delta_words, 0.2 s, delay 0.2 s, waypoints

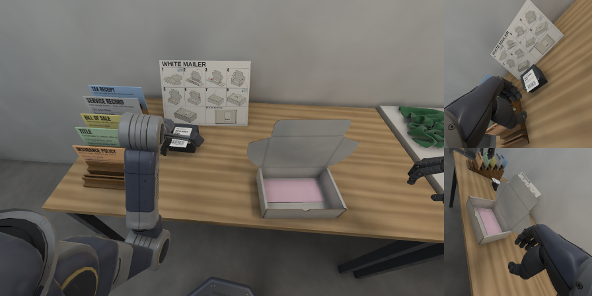R 516 433 242, -11 99 13, -63 -17 76, 42, tips 15 19 124, 21 76 125, 4 76 125, -13 76 122, -28 78 109. L -172 438 391, -20 97 11, -2 11 -99, 30, tips 15 -25 124, 21 -69 125, 4 -70 126, -12 -70 121, -28 -72 109. Base. Head 11 49. Camera 1440, 0 75 66, 100 0 0

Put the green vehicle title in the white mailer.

R right 0 tipaway 0 open 1t500501500i500500500m500499500r500499500l500500500 L left 116 up 14 away 53 tipaway 2 ccw 1 open 1t500500500i500501500m500501499r500500500l500500500 B500500500 E496501
